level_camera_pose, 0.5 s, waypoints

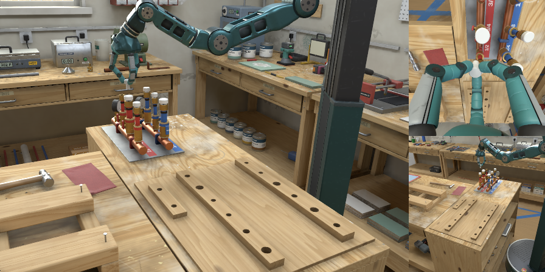R -253 328 1332, 0 100 2, 100 0 -1, 14, tips 0 -16 151, 11 6 151, -16 9 152. Base. Camera 594, 1 37 93, 100 -3 0
R437582583500600502600500499014t500500500i500500500m500500500 B500500500

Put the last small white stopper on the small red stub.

R425585612500600500599500485031t499530479i463481466m540476462
